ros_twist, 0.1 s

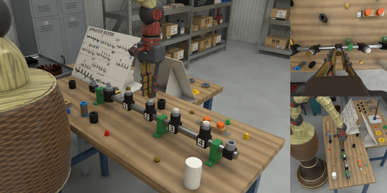R 497 -75 154, -1 0 -100, 21 -98 0, 17. Base. Camera -4 -799 558, 50 75 -43, 83 -55 0

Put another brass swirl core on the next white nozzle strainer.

twist: {linear: {x: 0.004, y: -0.005, z: -0.016}, angular: {x: 0.00, y: 0.00, z: 0.00}}
gripper: {position: 0.000}
cmd_vel: {linear: {x: 0.000, y: 0.000}, angular: {z: 0.00}}
